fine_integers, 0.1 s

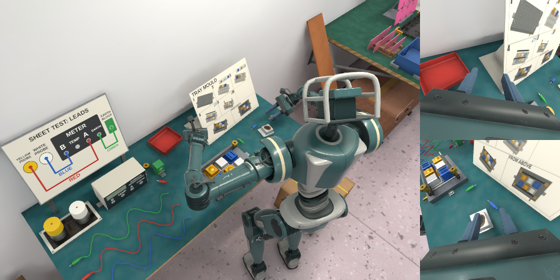R 460 -36 87, 6 77 -63, 100 -8 0, 41. L 449 393 140, 79 -22 -57, -26 -97 2, 53. Base. Camera -563 754 1362, 58 -26 -77, -35 -93 4
46046,-3626,8702,-17701,-16296,-8451,4094,44943,39252,13961,26454,-3385,13824,5344,0,0,0

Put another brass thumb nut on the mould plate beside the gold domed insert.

47657,-7466,7685,-17698,-16369,-8322,4094,44953,39241,13961,26459,-3383,13823,5344,-14,4,0
